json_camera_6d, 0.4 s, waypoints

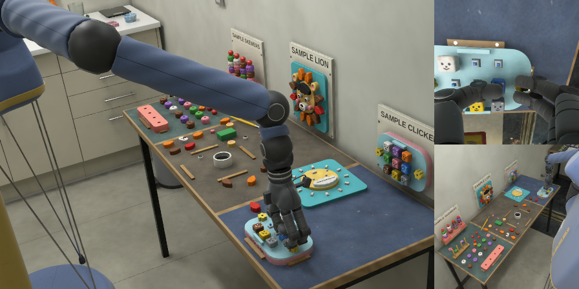R 183 246 1464, 15 91 38, 39 30 -87, 17, tips 0 -17 150, 15 22 161, -15 22 161. Base. Camera 1735, -11 -89 -45
{"arm": {"position": [0.183, 0.246, 1.464], "rotation": [0.910, -0.279, 0.308, 0.388, 0.300, -0.872], "gripper": 0.017, "thumb": [0.000, -0.017, 0.150], "index": [0.015, 0.022, 0.161], "middle": [-0.015, 0.022, 0.161]}, "base": [0.000, 0.000, 0.000]}

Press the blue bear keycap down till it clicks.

{"arm": {"position": [0.185, 0.261, 1.466], "rotation": [0.910, -0.276, 0.311, 0.378, 0.240, -0.894], "gripper": 0.031, "thumb": [0.000, -0.032, 0.167], "index": [0.015, 0.022, 0.160], "middle": [-0.015, 0.022, 0.161]}, "base": [0.000, 0.000, 0.000]}
